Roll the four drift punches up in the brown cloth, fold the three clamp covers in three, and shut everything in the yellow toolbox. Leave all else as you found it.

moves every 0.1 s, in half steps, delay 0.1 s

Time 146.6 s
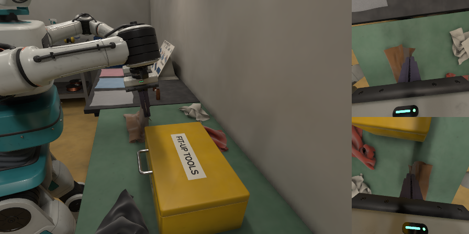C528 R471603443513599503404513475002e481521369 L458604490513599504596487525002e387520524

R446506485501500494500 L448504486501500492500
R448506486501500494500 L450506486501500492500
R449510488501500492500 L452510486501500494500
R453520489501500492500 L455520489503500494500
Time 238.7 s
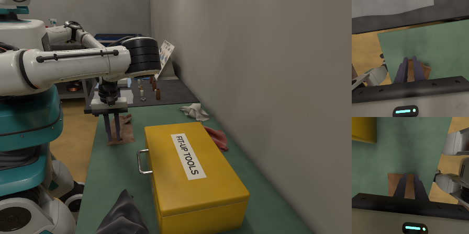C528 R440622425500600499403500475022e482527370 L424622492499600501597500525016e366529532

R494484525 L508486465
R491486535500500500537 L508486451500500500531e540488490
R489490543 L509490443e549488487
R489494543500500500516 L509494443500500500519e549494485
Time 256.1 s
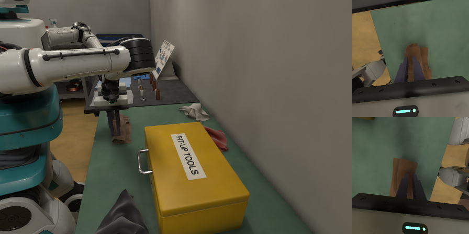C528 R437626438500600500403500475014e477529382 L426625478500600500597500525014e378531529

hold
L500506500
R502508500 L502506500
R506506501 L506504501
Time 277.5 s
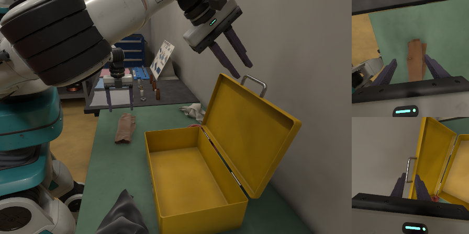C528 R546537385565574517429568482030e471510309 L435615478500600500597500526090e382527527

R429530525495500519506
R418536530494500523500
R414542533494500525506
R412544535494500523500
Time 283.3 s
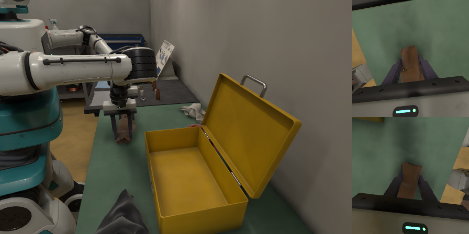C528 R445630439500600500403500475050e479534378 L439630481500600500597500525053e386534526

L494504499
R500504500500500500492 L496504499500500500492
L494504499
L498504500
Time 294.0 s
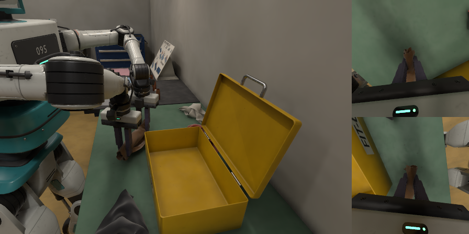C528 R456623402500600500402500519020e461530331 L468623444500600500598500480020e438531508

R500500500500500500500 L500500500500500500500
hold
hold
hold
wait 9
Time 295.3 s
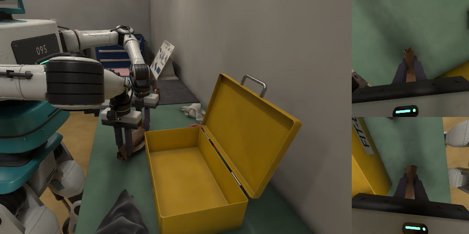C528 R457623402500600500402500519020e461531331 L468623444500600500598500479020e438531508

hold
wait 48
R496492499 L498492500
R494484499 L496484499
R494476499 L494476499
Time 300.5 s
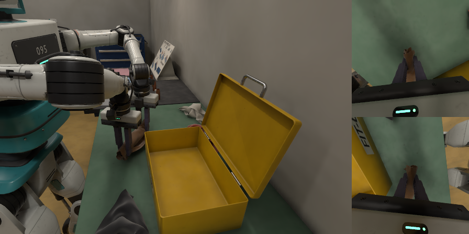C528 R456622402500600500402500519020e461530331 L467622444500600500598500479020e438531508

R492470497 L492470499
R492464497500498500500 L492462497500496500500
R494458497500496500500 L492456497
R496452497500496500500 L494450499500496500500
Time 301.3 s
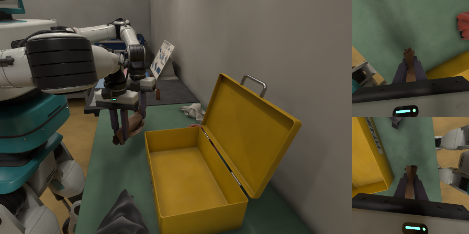C528 R455604400500600500401500515020e459521327 L464604443500600500599500483020e435523511

R521434483500490498500 L510430485500490498500e504460484
R528442478501490496500 L515438480501488496500
R532454475501488496500 L518452478501486496500
R535474473499488496500 L520470475501486496500
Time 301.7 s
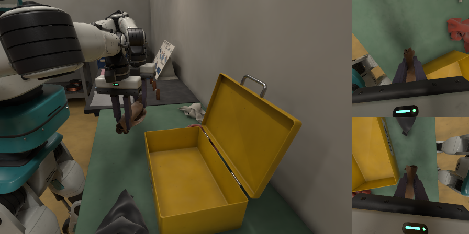C528 R461591396502600501400502508020e457514322 L467590439502600500600498491020e436516509

R539488468499488496500 L525486469501486496500
R547496461501488496500 L530494462501486496500
R553498456501486496500 L535496457501486494500
R558498450501486494500 L540496452499486494500
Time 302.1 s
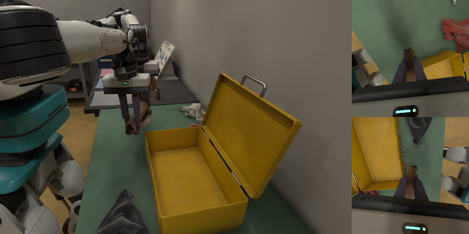C528 R470588389505600502400505499020e455514315 L473588432505600502600495500020e441513502

R563498447501486494500 L545496446499484494500
R567498446499486496500 L549496445499484494500
R567498446499486496500 L549496443499486494500
R569498448501486494500e488504472 L551496445499486494500
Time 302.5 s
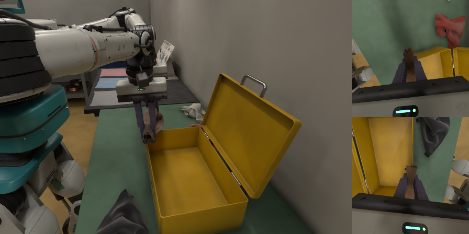C528 R485587377508600502401508489020e453516306 L483587420508600503599491510020e448513489

R569498450501486494500 L551496447499486494500
R566498454499488494500 L550498453499486494500
R563500459499490494500 L549498457499488494500
R562502465501490494500 L550500463499490494500
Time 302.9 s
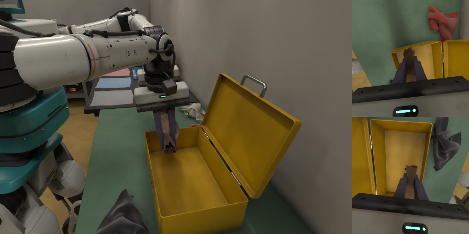C528 R500587366512599503403512480020e451518301 L494587409512599504597488519020e453513476

R561506469501490494500 L552504468499490492500
R563514473499492492500 L553514470499490492500
R565520474499492492500e507512509 L555520472499492492500
R562526477501492494500e508512513 L555526474499492492500
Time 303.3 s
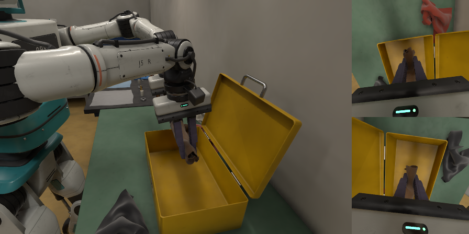C528 R514590359516599504405516475020e452521301 L505590402516599505596484525020e456516464

R558530481501492494500 L552530478499492494500
R549534487499494494500 L543532484499494496500
R540536492 L536532491499496496500
R527536498 L527534498499496496500
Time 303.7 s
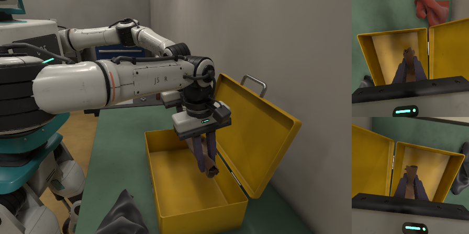C528 R526597355519598505406520471020e454525305 L516597397519598505594481528020e457522454

R518538503500498498500 L518534503
R512540504 L514536504
R510542504 L512540504
R508544503 L510542502
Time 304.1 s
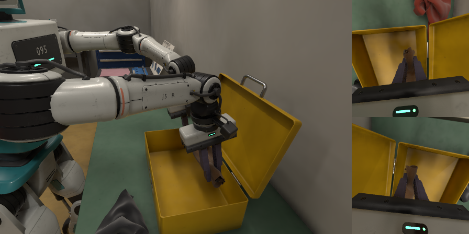C528 R530605356520598505407520470020e456530308 L520606398519598505594480528020e458527451

R508542503 L508538503
R504538503 L506534501
R500532500 L504528501
R500524500e503506507 L502520500
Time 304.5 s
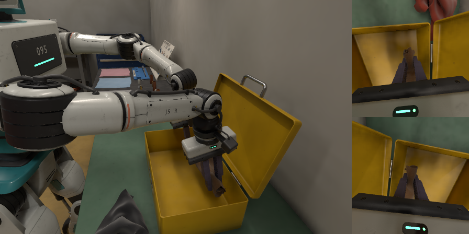C528 R532614356520598505407520471020e457535311 L521615398519598505594480529020e458533449

R498516502 L500512500
R498508502 L500506500
R498504500
hold
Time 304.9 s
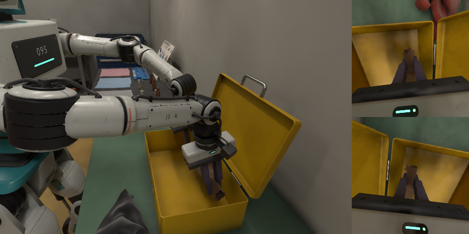C528 R532617356520598505407521470020e457536312 L521618398520598505594480529020e458535448

hold
R500504502 L502502500
R504512503 L506508503
R506518503 L508514503
R506520503 L508518503
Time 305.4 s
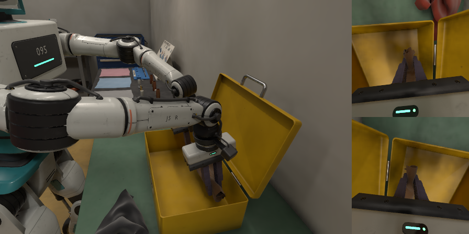C528 R533619356520598505407521470020e457537313 L522619398520598505594480528020e458536447

R504520501 L506518501
R500520500 L502516500
R496518499 L498514498
R494516499 L496512499
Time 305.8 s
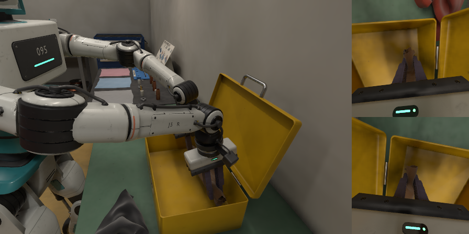C528 R534623357520598505407521470020e458540315 L523624399520598505594480528020e457539446

R492514499 L494510499
R492512499 L494508499
R492510497 L496506497
R492506497 L496504497
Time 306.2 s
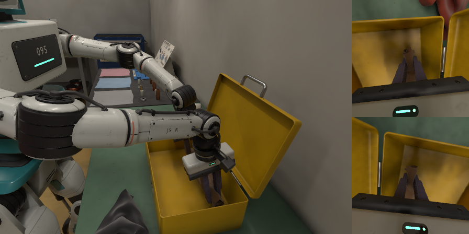C528 R533627356520598505407521470020e457542314 L522627398520598505594480529020e457541446

R492504499 L494502499
R494504499 L496502499
R496502499 L498500500
hold
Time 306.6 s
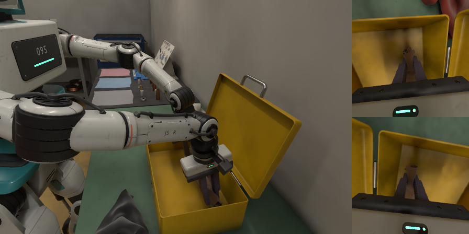C528 R532628356520598505407521470020e457542313 L521628398520598505594479529020e457541446

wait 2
R498500500500498500504 L500500500500498500504
hold
R498502500498500502510 L500500500500498500510
hold
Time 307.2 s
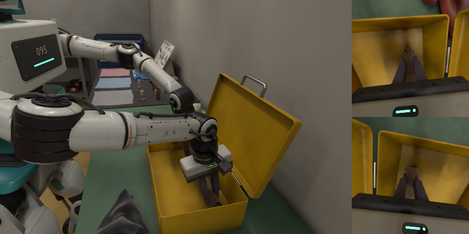C528 R532628356521598506407521470020e457542313 L521628398520598505594479528020e457541446

R498500500500498500505 L496502497498498500495
hold
L498500498
hold
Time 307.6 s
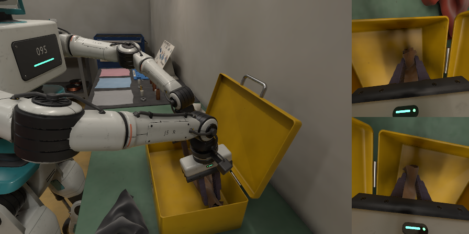C528 R531628356520598505407521470030e457542313 L521628398520598505593479530025e457541447

hold
hold
R502500500500500500505 L500500500500500500504
hold
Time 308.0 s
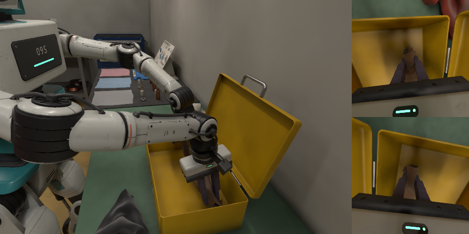C528 R531628356520598505407521470025e457542313 L521628398520598505593479530025e457541447

hold
L500498500
R500500500
hold
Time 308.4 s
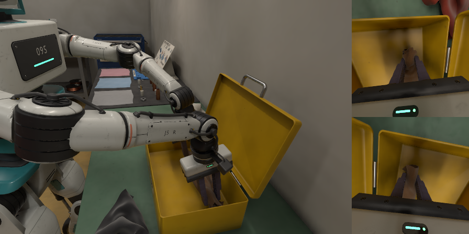C528 R531628356520598505407521470030e457542313 L521628398520598505593479530029e457541447

R500500500500500500505 L500500500500500500505
L500498500
R500500500
hold
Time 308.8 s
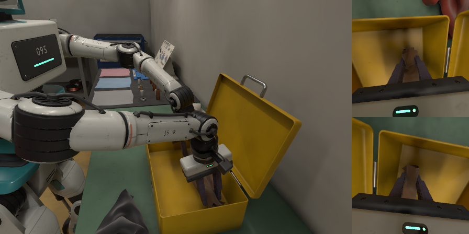C528 R531628356520598505407521470034e457542313 L521627398520598505593479530034e457541447

R500500500500500500505 L500500500500500500505
R500498500
L500498500
hold
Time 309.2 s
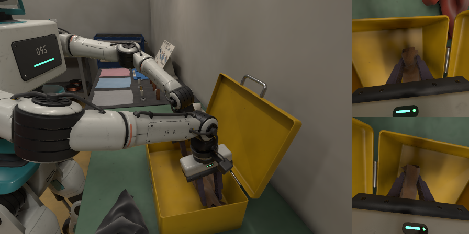C528 R531627356520598505407520470039e457542313 L521627398520598505593479530039e457541447

R500498500500500500505 L500500500500500500504
L500500500
hold
R500500500500500500497
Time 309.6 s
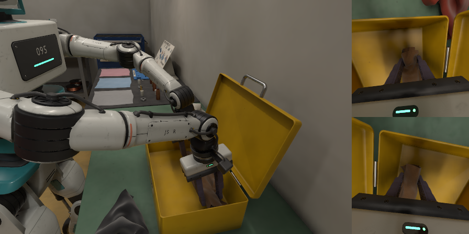C528 R531627356520598505407520470045e457542313 L521627398520598505593479530043e457541447

hold
R500500500500500500509
hold
hold
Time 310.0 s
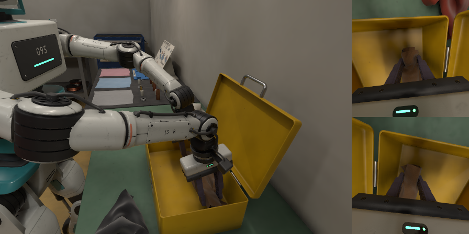C528 R531627356520598505407520470042e457542313 L521627398520598505593479530043e457541447

hold
hold
hold
hold
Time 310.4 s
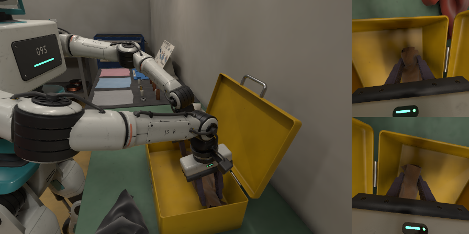C528 R531627356520598505407520470044e457542313 L521627398520598505593479530043e457541447

hold
hold
R500498500 L500498500500500500503
R500496500500500500505 L500498500500500500505
R498492500 L498494500
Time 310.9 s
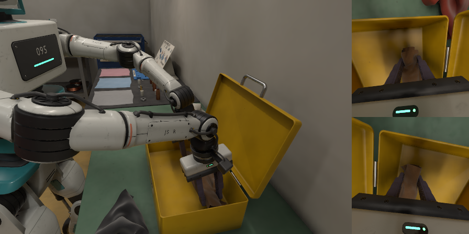C528 R531627356520598505407520470044e457542313 L521627398520598505593479530043e457540447

R496488499500500498508 L496488499500500500508
R496482499 L496482501
R494476499500502500506 L494476499
R494468499 L494470499
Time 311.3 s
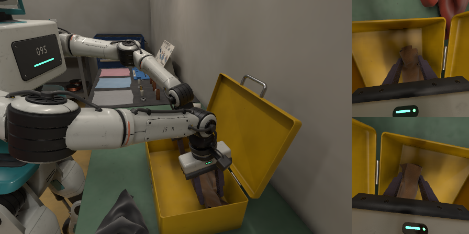C528 R531624356521598505407521470052e456540311 L520624398521598505593479530051e458539448

R492462499500502500500e496472487 L492462499500502500500
R490452496502506502500 L490450498502504500500
R488442498502508502500 L488440496502506500503
R484438498502506500500 L484438496502508502500
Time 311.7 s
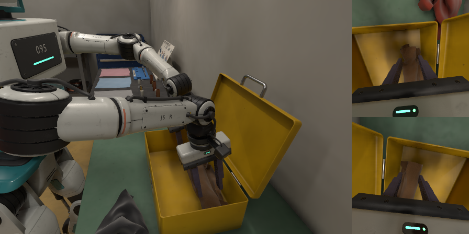C528 R529616355520598505406521472052e456535308 L519615397521598505594479528051e458532451

R483436495500504500500 L483436495502508502500
R475438490499504504500 L475438492501514504500
R466440485499502506500e487462478 L466440487503520507500
R461444480499500508500 L460444482503524509500
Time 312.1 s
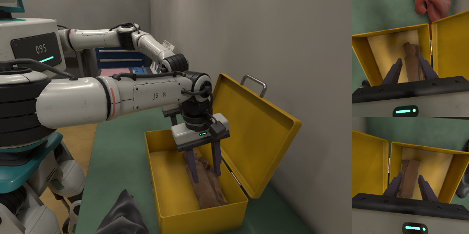C528 R525602354520598505405520476052e454528303 L514602396520598504596480520054e458524454

R459450477499500508500 L459450479503526509500
R467462481499500508500 L466462483503522507500e495472495
R474474486 L474474486503516507500
R487486494 L487486494501508504500
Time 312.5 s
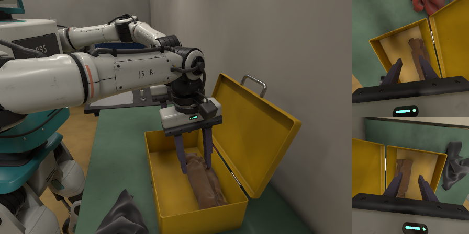C528 R516591350515599504404516476052e450522297 L506590392515599504599485502054e457518454

R496496497500500502500
hold
hold
hold
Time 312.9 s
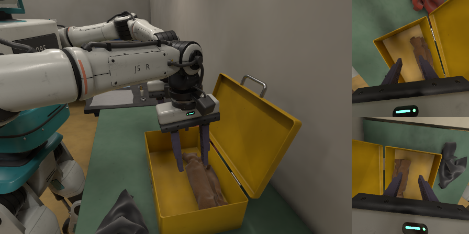C528 R515589349514599504404514476052e449521296 L504589391514599504599486498054e456517453

hold
hold
hold
hold
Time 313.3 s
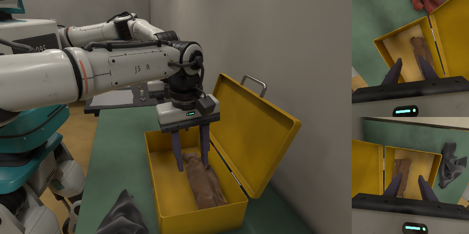C528 R515589349514599504404514476052e449521296 L504589391514599504599486498054e456517453

hold
hold
hold
hold
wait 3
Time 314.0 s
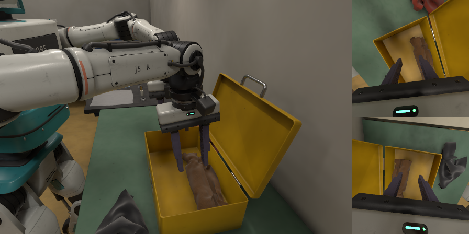C528 R515589349514599504404514476052e449521296 L504589391514599504599486498054e456517453

hold
hold
R500516502500500500491 L500516500498494500489
R499536504500500500474 L500536502498488500472
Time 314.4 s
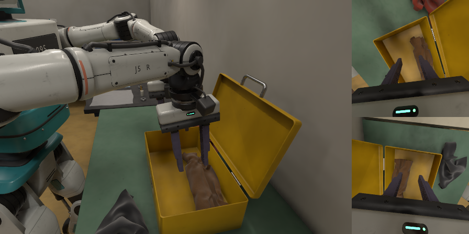C528 R515589349514599504404514476052e449521296 L504589391514599504599486498054e456517453

R499556506 L499556504498482500500
R499566508498500500461 L500566502496476499460
R500574510e507524509 L501574504496478499467
R500576510500500500491 L503578505498482500484
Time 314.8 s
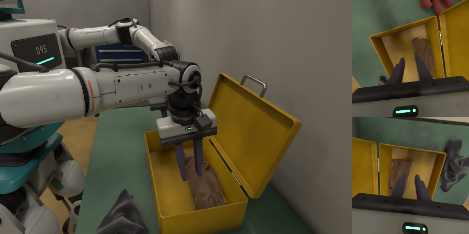C528 R514600350514599503404514476019e450526297 L504600392513599503598486512025e457522454

R502576510 L504576503498486500500
R503572509 L504570501498492498500
R503562507 L504562503
R505550505 L506552503500498500500
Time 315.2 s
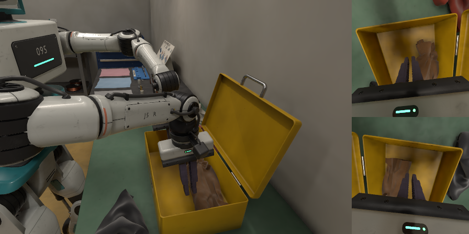C528 R515617352513599503404513476010e452534300 L505617392514599503596486523009e458531453

R504538503 L506538503
R506528501500500498503 L504528501
R504518501500500498503 L504518501
R502510500500500500503 L502510500
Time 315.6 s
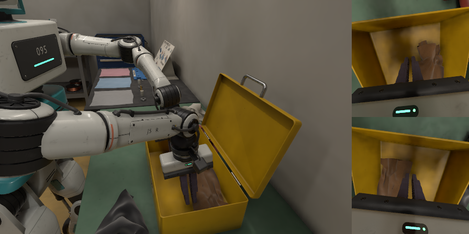C528 R516626353514599503404514476010e453539302 L506626393513599504596486524009e458537451

R502506500500500500503
R500502500500500500497
R500500500
hold
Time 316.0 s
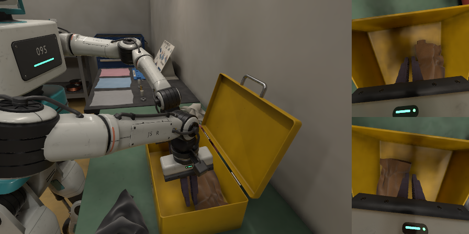C528 R516627353514599503404514476008e453539303 L506627393513599504596486524009e458538451

hold
hold
L502500500
R502500500 L504500501
R506500501 L504502501
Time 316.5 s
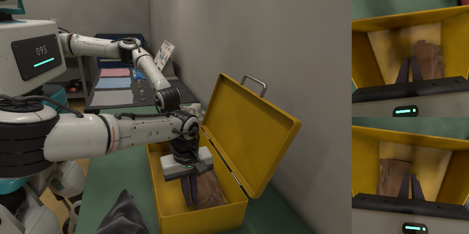C528 R516627353514599503404514476008e453539303 L506627393514599504596486524009e458538451

R508500503 L508500503
R510500504 L510500504
R512500502e503494509 L510500502
R512500504 L512500502
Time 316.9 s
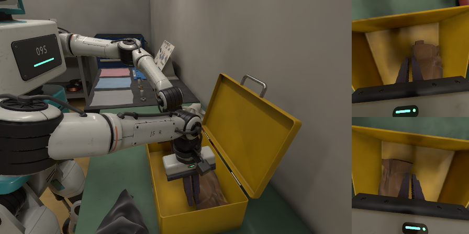C528 R518627353514599503404514476008e454540304 L508627394513599503596486524009e458538450

R512498504 L512498504
R510500502 L512498504
R512498502 L512498502
R512498504 L510498502
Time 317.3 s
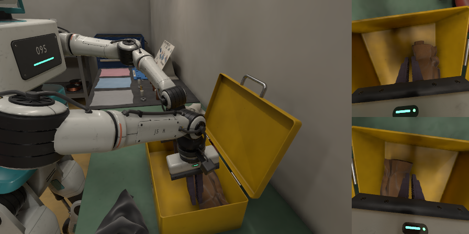C528 R520627354514599503404514476008e455539306 L510627394513599503596486524009e458538449

R512498504 L510498504
R512498504 L512498504
R512496502 L512496502
R510496502 L510496502
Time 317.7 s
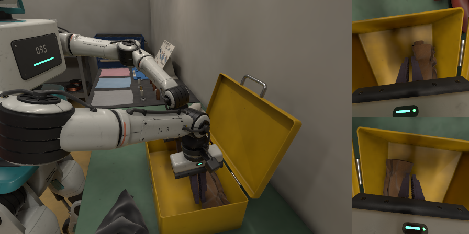C528 R523627355514599503404514476008e456540309 L513627395513599504596486524009e458539448

R510496502 L510496502
R510496504 L510496502
R508498503 L508496501
L506498501
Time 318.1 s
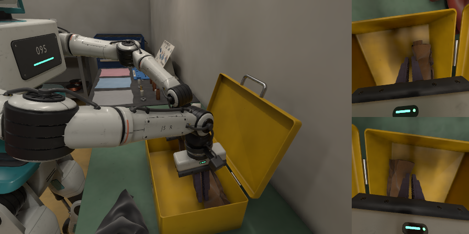C528 R525625355514599503404514476008e456540311 L515626395513599504596486524009e457539447

R502500500
hold
hold
R496496499 L496496499
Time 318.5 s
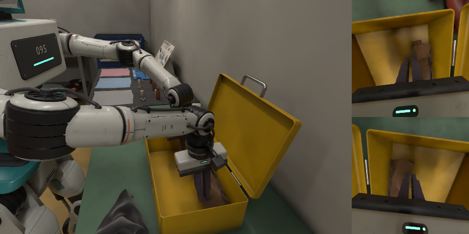C528 R525625355514599503404514476008e457540311 L515625395513599503596486524009e457539447

R492490497 L492490499
R486480496 L486480498
R481470493 L481468495
R475448490 L475446494500506502500
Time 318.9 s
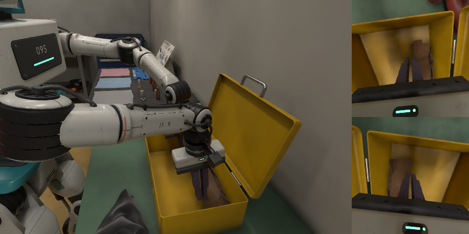C528 R523622355514599503404514476008e456538309 L513622395514599503596486524009e458537448

R470426485500500502504 L469426493502514502503
R467412481499500504500e485450467 L465412492503522505500
R465410478499500506507e479448466 L461412490503530507506
R464428474499500506500e481464469 L459430490503532507500
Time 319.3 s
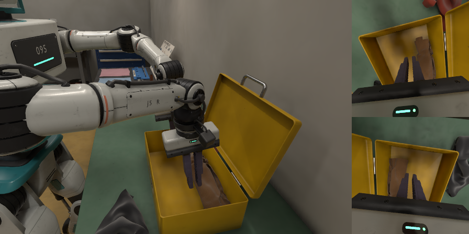C528 R516605351513599503404513476015e452530301 L506605393512599503599487511015e458527453

R462452472499500506503e479474468 L459452488503530507500
R461468466499500506500 L460468486501530506500
R460478459499500506500 L456478483501530506505
R458482455499500506500 L457482477501532504500
